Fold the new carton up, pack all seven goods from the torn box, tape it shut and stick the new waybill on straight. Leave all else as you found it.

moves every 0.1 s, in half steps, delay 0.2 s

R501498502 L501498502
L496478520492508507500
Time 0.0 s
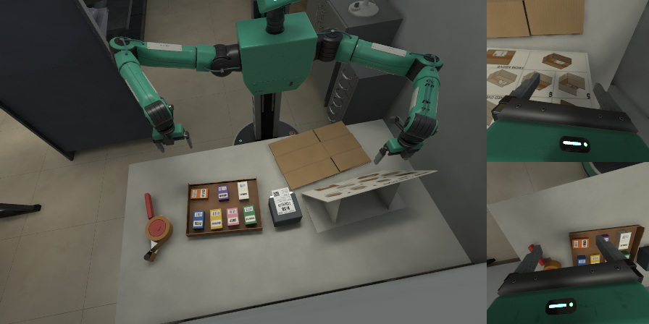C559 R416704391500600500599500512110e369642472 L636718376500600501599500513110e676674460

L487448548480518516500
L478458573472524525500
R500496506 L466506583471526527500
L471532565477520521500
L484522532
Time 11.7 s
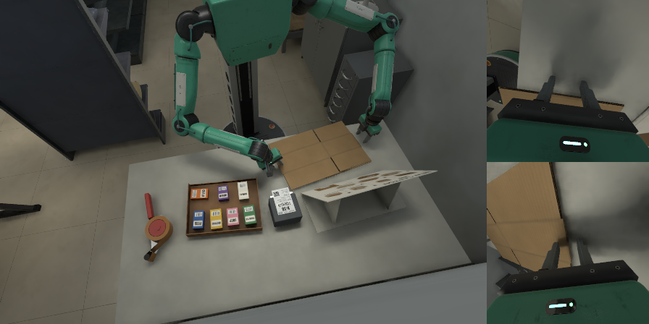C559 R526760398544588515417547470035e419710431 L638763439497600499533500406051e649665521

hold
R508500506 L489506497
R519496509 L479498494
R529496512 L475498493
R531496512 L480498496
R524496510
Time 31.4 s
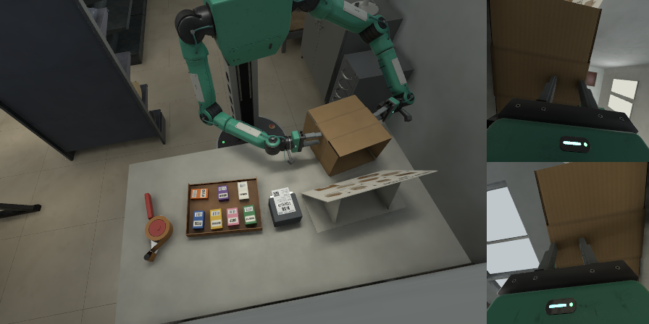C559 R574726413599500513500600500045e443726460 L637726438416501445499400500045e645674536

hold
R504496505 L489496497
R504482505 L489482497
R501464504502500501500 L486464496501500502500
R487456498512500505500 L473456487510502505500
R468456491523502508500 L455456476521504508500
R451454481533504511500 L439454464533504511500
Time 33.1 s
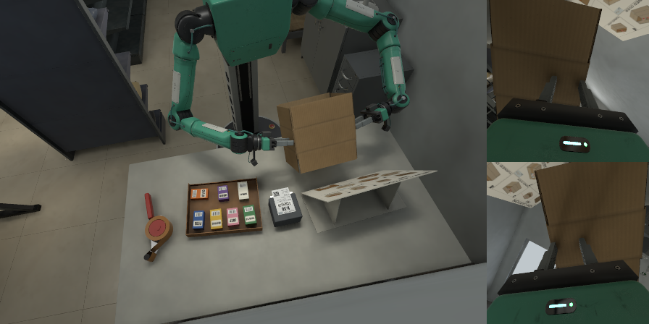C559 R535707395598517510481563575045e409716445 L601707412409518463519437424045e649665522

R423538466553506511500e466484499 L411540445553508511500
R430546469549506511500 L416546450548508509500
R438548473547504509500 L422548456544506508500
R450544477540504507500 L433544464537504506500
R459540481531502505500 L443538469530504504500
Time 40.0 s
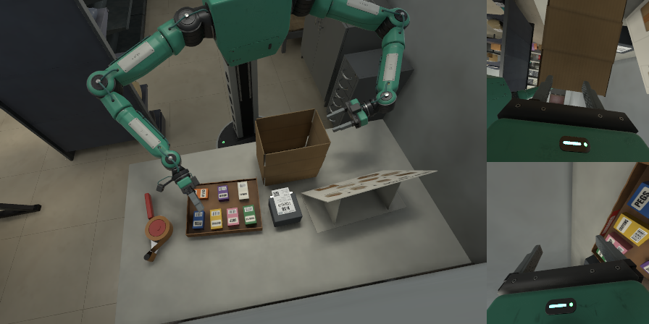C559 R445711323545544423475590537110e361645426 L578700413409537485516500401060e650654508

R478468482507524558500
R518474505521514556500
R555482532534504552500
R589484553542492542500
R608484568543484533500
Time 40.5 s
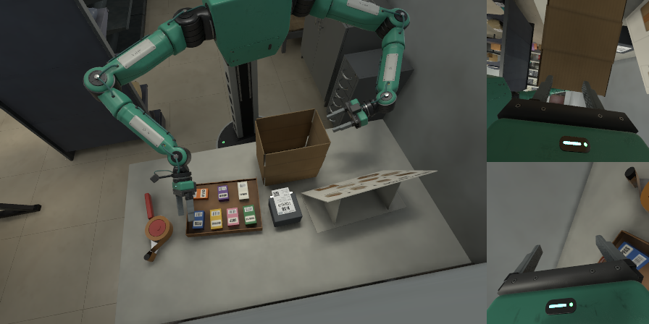C559 R436702316502556417441568544110e368635416 L578700413409537485516500401060e650654508

R613486577542476521500
R612484582538472516500e565468458
R609484587536468510500e562470463
R608482589533466507500e557474468
R603480595532466503500e551482475
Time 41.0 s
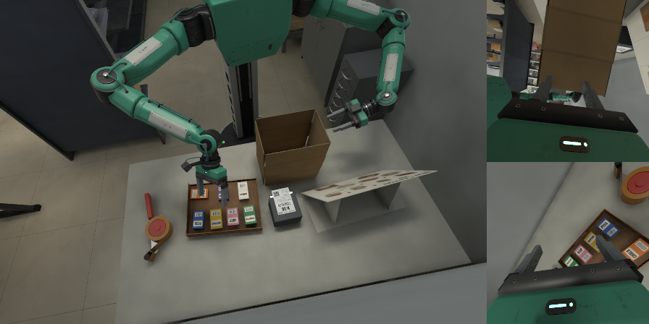C559 R461698332494580441419531550110e384626404 L578700413408537485516500401060e650654508

R600476600529464500500e546484478
R591474602527462498500e537484483
R586474608526462496500e539484484
R582474614528460496500e535490485 L497500503
R577472613527462494500e538490487
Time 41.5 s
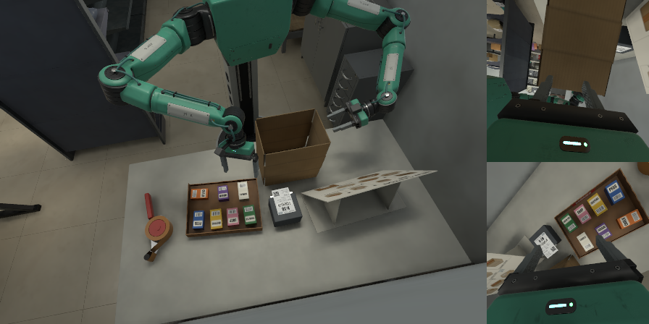C559 R487693356505593464405517528110e396620398 L579700413408537485516500401060e650653508

R568468617524462491500
R560468624524462489500
R554468626524462489500
R550470619524464489500
R531480576517478493500
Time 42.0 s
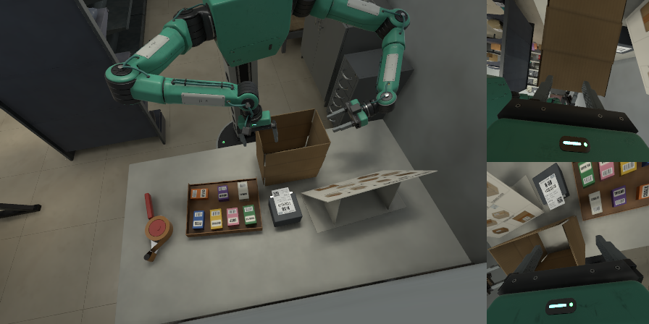C559 R506686386519598489402518498110e403617395 L579700413408537485516500401060e650654508

R511492530
hold
R499500502
R499498502
hold
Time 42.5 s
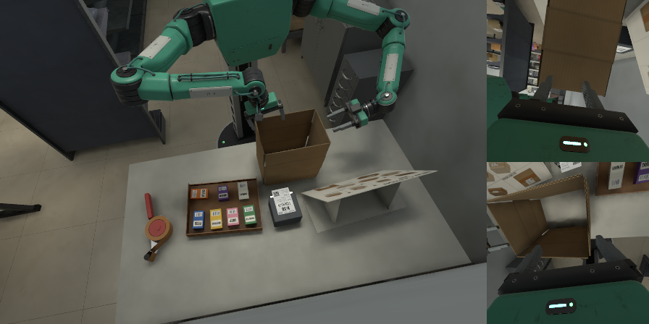C559 R513682402523597503404524484110e407618394 L579700413408537485516500401060e650654508

R499518502e501506498 L491498498
R497554503e501522496 L477498494
R497574505e508536493 L467500493499502498500
R501568504e510534493 L463500494
R512542505 L463496496
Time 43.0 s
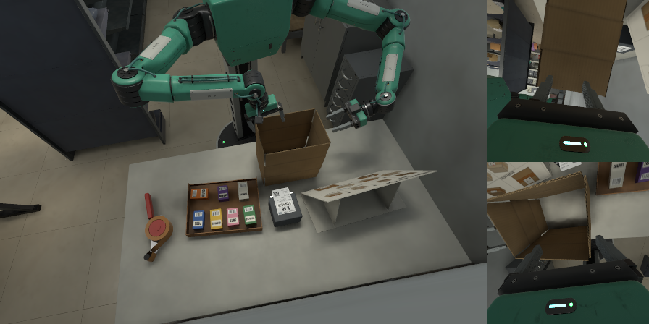C559 R513684402524597504404524484110e407620393 L578700413408537485517500401060e650654507

R523518506500502500500 L464498498
R529502506 L464500498
R531498505 L463500496
R529500508 L461504495
R531504507 L461508495
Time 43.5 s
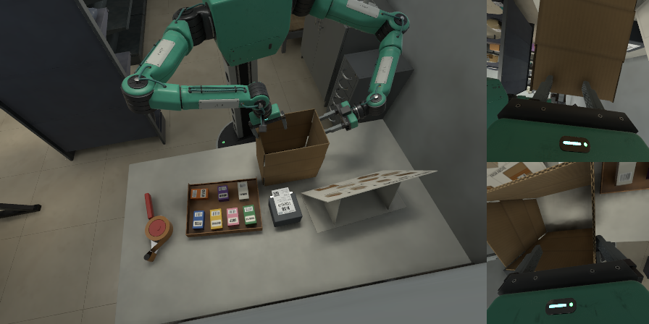C559 R517697403523597504404524485110e413625391 L568701411409538486516500401060e649655503

R531508507 L462514497
R531510507 L466516498
R529512506 L468520499
R526514505 L470522498
R523516506 L473524500
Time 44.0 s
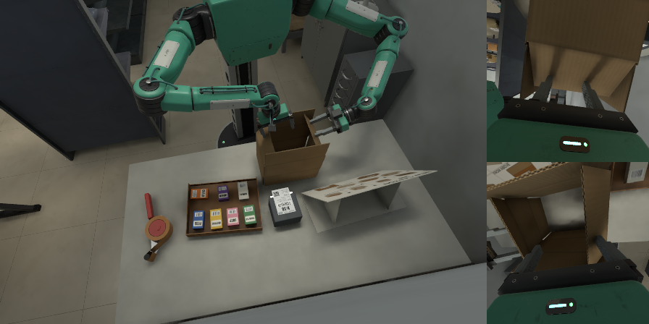C559 R524699404523597504404523485110e422626389 L559703409409538485516500401060e647657499

R520518504500500500500e526506496 L477526499
R518522505499500504500 L477528500
R516526506498500509500 L482526501
R514530504498500513500 L487524500
R514534504496500516500 L494524500
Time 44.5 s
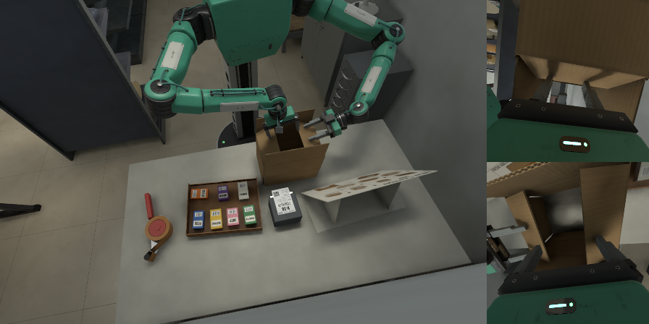C559 R530704405521598503403521485110e429628388 L554709409409538486516500401060e644661496

R511538503497500518500 L496518501
R509538503497500518500 L496512501
R503536503498500515500 L498508501
R501528502499500511500
R499520502500500506500 L520496504
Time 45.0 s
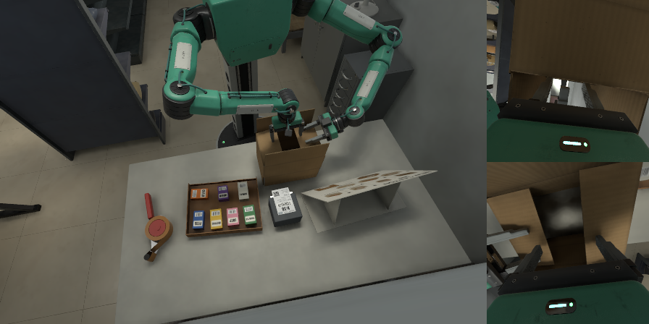C559 R533712405505600501401506485110e443630388 L552714408408537486516500401060e643664495

L555484511
L583474513
L589470511
L575466492500500500470
R498502501 L552460464
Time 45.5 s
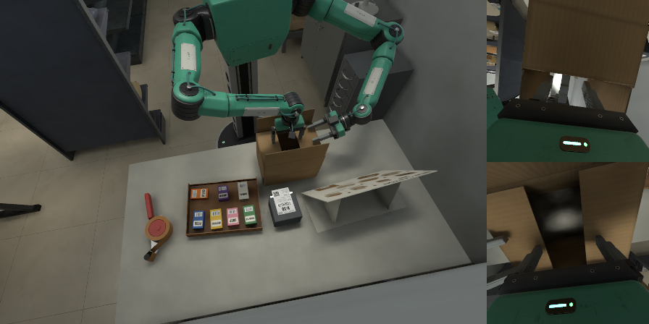C559 R534716405499600500401499485110e447631389 L562712410409538485516500401060e646661500

L531456435
L517454416
L510452407
L508452408
L506460429
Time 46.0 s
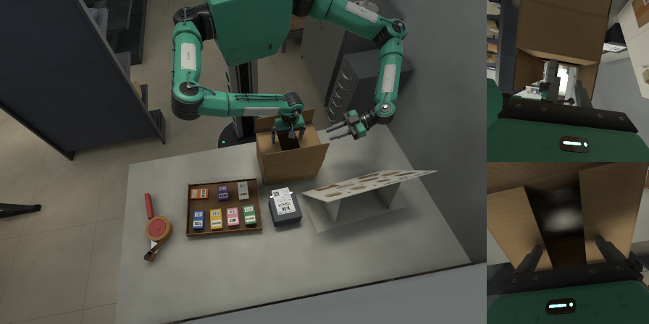C559 R534716405500600500401500485110e447631389 L575702398409538486516500401030e645658494

L502478464
hold
hold
hold
L477508499e492502488
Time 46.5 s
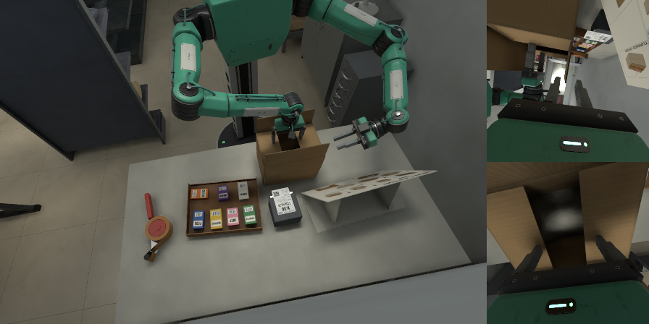C559 R534716405500600500401500485110e447631388 L577694384409538486515500401030e640655482

L457516496e486508481
L448518494e483512478
L453516495e484514480
L455514495e484512480
L461514495500500500470e484510482
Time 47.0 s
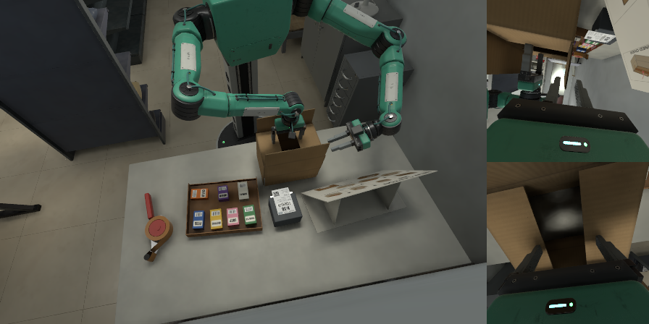C559 R534716405500600500401500485110e447631389 L571697383409538485516500401030e638656480

L474508497
hold
hold
L499498502498500499500
L498498507489500499500
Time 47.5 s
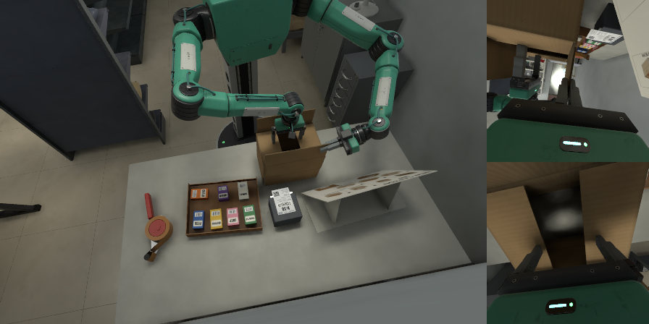C559 R534716405500600500401500485110e447631389 L563700382408538486516500401003e636658478

L497498511480500497500
L496500516469500495500
L496502520463500494500
L496504522460500493500
L494506523458502494500
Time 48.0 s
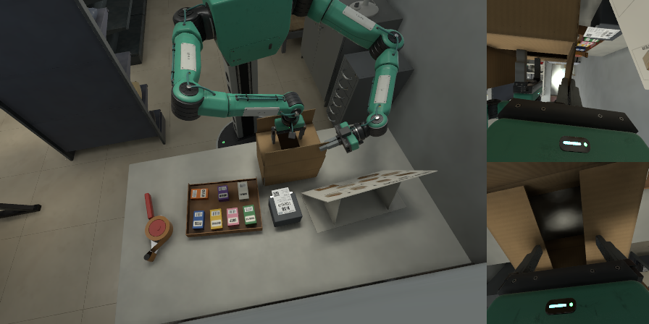C559 R534716405500600500401500485110e447631389 L563700384409537480516487402003e638660482

L494508523457502494500
L494510523454502493500
L496512522455500495500
R496496501 L496514520455500495500
R496462501 L495514518457502494500
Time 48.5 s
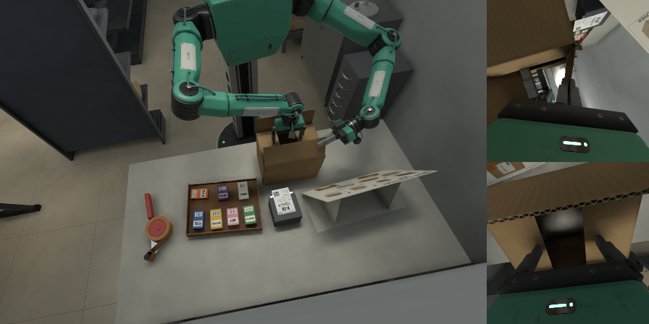C559 R534716405500600500401500485110e447631389 L562702389411533468514452413003e642665492

R496424501e487454500 L495516518457502494500
R496402501e488440501 L494518516457500494500
R497402505498498499500 L494518516457500494500
R497416511493492496500 L496518514458500494500
R497436518486484494500 L495518512461500495500
